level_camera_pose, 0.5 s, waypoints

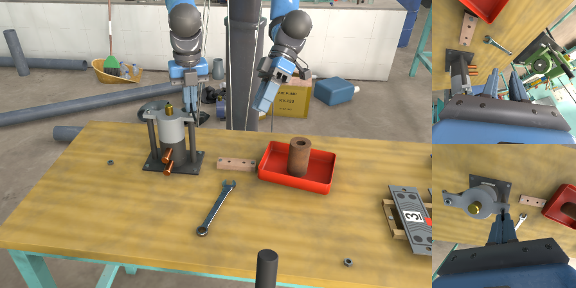R -76 456 820, 0 100 0, 97 0 22, 5. L 106 436 776, -42 74 -52, 28 -44 -85, 26. Base. Camera 662, -1 58 81, 100 2 0
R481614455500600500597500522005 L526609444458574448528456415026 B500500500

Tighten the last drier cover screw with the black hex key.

R479614455500600500580500440000
